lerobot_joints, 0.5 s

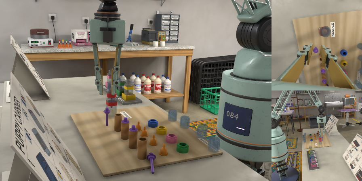R joints 25 31 121 0 28 100, 608 -264 145, 0 0 -100, -82 57 0, 30. Torso joints 154. Base. Camera 1223 564 418, -65 -71 -26, -74 67 3
{"j1.pos": 24.5, "j2.pos": 31.0, "j3.pos": 120.7, "j4.pos": 0.0, "j5.pos": 28.3, "j6.pos": 100.2, "grip.pos": 17, "t1.pos": 154.2, "forward.pos": 0.0, "left.pos": 0.0, "turn_left.pos": 0.0}

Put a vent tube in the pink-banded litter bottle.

{"j1.pos": 23.2, "j2.pos": 32.5, "j3.pos": 120.7, "j4.pos": 0.0, "j5.pos": 26.7, "j6.pos": 101.5, "grip.pos": 17, "t1.pos": 154.2, "forward.pos": 0.0, "left.pos": 0.1, "turn_left.pos": 0.0}
